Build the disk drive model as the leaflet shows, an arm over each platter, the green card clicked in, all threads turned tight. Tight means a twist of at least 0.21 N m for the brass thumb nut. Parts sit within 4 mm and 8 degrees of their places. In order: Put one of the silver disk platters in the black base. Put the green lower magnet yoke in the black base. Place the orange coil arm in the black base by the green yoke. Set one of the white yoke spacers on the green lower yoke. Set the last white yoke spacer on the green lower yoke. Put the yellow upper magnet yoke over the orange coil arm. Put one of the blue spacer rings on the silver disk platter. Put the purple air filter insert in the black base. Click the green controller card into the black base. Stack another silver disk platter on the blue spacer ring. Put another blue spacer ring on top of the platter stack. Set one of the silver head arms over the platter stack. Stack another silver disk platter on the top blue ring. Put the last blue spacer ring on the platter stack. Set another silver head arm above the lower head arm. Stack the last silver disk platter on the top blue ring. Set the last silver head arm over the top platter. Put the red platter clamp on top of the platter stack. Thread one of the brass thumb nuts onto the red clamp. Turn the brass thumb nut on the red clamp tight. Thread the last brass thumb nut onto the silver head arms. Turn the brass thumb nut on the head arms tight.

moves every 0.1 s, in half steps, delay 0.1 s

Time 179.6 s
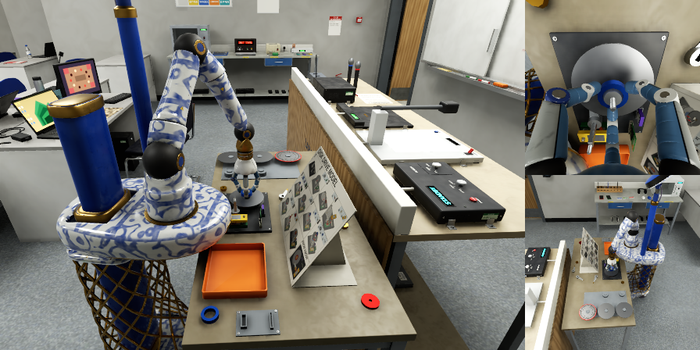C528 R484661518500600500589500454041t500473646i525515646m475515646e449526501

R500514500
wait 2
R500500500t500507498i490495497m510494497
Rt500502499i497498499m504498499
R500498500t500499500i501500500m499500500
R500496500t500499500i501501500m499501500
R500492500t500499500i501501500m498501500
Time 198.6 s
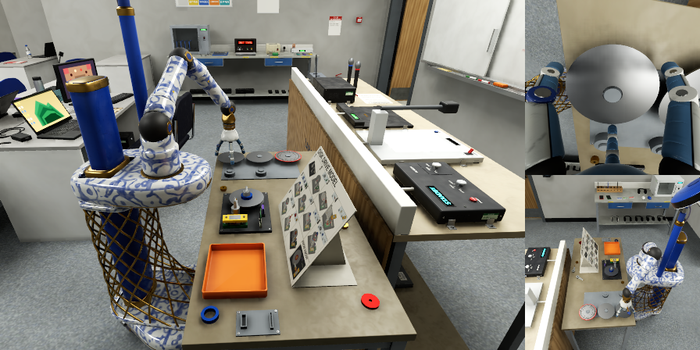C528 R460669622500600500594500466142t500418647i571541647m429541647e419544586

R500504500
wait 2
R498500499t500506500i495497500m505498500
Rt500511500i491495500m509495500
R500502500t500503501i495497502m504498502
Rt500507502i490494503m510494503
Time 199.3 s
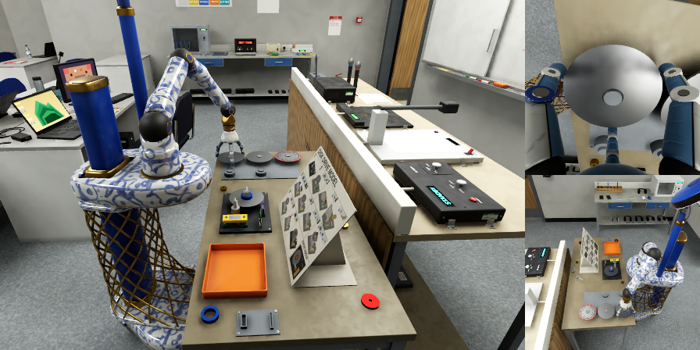C528 R460669622500600500594500466135t500425647i566538647m435538647e420545587

Rt500512504i483490505m517490505
Rt500514503i483490504m518489504
hold
R500498500
R500492500
R500486500
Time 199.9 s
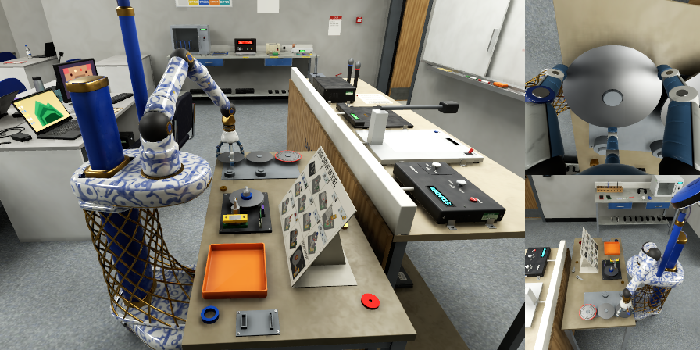C528 R460669622500600500594500466133t500425648i564537648m436537648e420545586

R498478499
R500474497
R502466494
R504462485
R511460455
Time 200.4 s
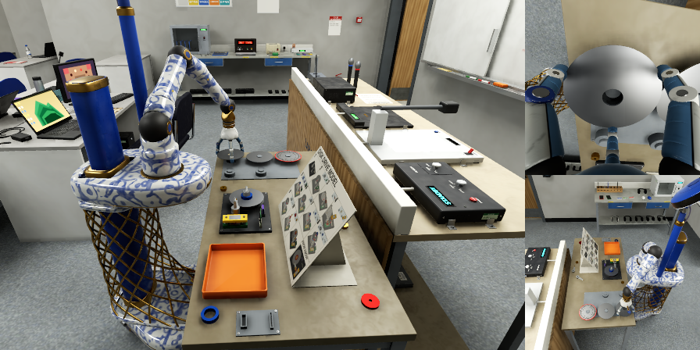C528 R460661621500600500594500466133t500425648i564537648m436537648e418540583

R518462420
R525462392e514446444
R526462380e515446440
R527460376499498502500e517448434
R529460374
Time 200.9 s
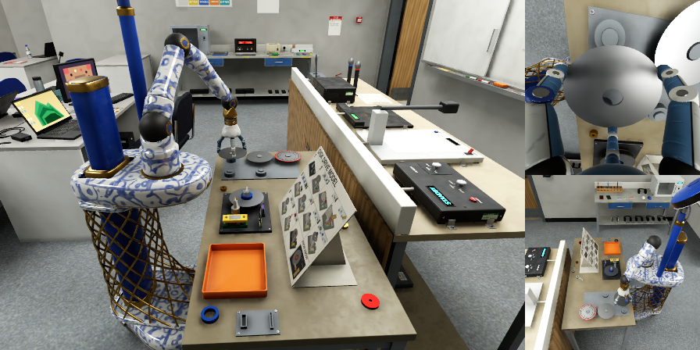C528 R465652598500600501594500466133t500425648i564537648m436537648e422525568

R529462374
R527464373497498500500
R528468372
R530472370497498500500
R531478368
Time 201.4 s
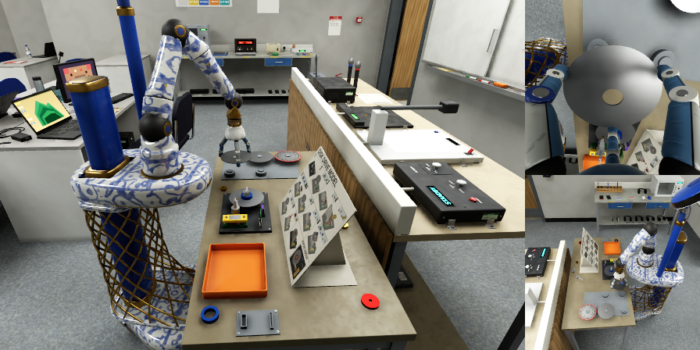C528 R473643565500600501595501468133t500425648i564537648m436537648e426515548

R531486368497498500500
R534498368i485489503m516489503
R534512371
R534528381
R530542396e571526488
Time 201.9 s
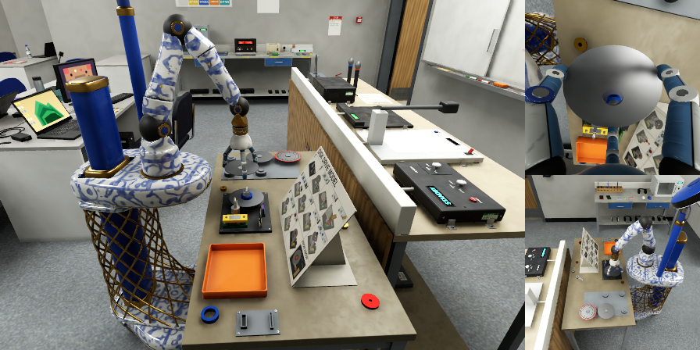C528 R482643532500600501595501470133t500424648i564536648m436537648e436515537

R522548428
R512548459
R505542481
R502534494
R500518500
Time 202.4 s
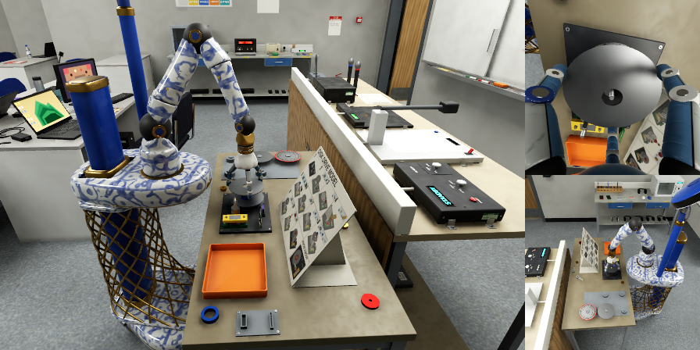C528 R486655519499600500595501470133t500424648i564536648m436537648e450521535

R500506500
Ri484491503m515488503
hold
hold
R498500499
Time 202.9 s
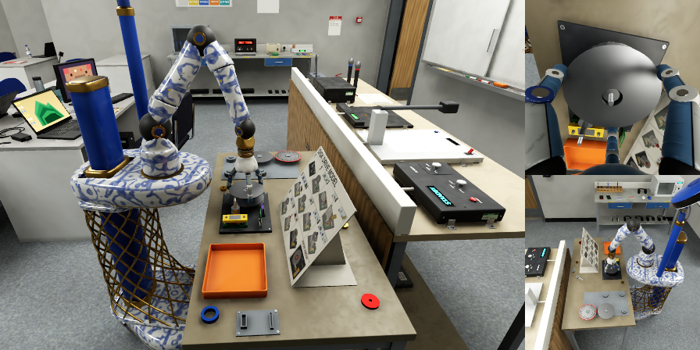C528 R486656519500600500595500469133t500424648i564536648m435536648e451522535

R497504498500498500500
R498506499
R500506500
R500508500i486490503m516490504
R498508499
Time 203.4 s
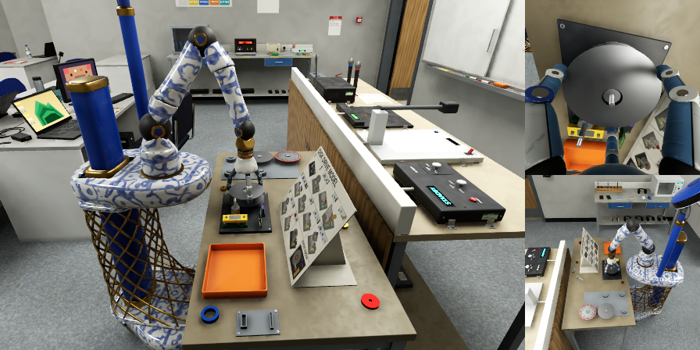C528 R485658519500600500595500470133t500424648i564537648m435536648e452522535

hold
R500500500
hold
hold
R500506500
R499514502
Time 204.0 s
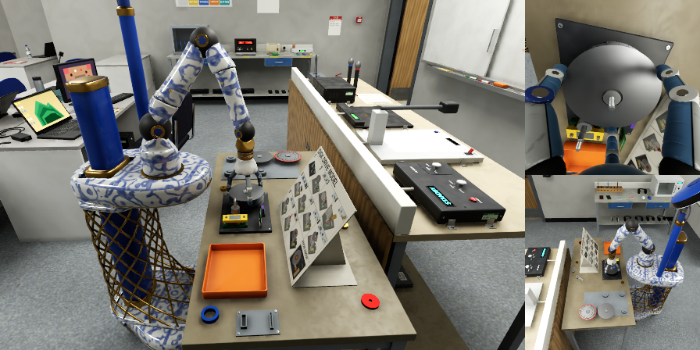C528 R485659519500600500595500470133t500424648i564536648m435536648e453523534

R500516500
R500512500
R500506500
R500502500
hold
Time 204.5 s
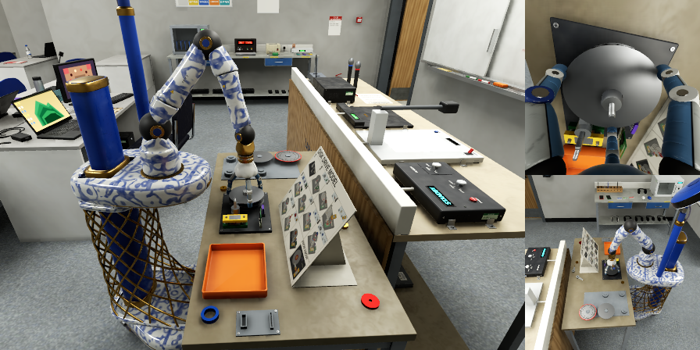C528 R485662519500600500595500470135t500423648i565537648m434537648e456525533

hold
Rt500507502i493495502m508495502
R500498500t500499500i500500501m500500501
Ri501500500m499500500
R500496500t500499500i501501500m499501500
R498492499t500498500i501501500m499500500
R498488499t500498500
R500482500
R500478500
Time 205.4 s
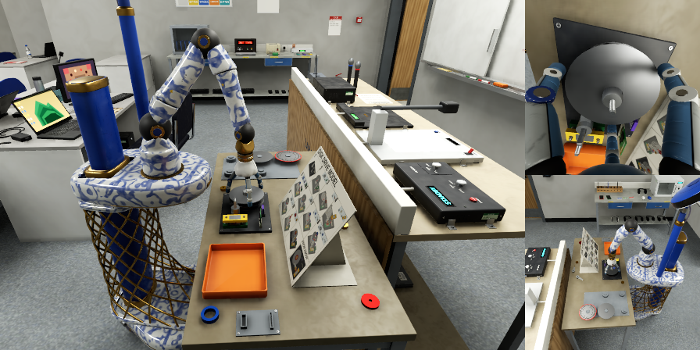C528 R485659519500600500595500470140t500420647i567538648m432538648e453523534

R500480500t500499500i501500500m499501500
R500486500i502501499m498502499
R500492500t500499500i503502499m498502499
R500496500t500499499i503502499m498502499
hold
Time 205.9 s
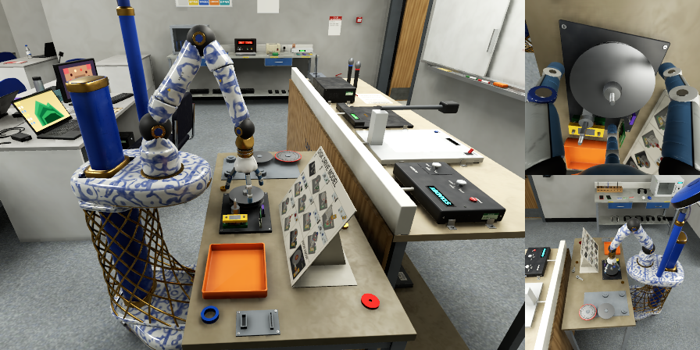C528 R485656519500600500595500470142t500418647i570540647m430540647e450521534

hold
R500486500t500505500i496498500m504498500
R501472496t500511500i491495499m509495499
R498470473t500512500i491495499m509495499
R499476443500502500500t500510500i491495499m509495499
R495482407500504500500t500507500i490495500m510495500
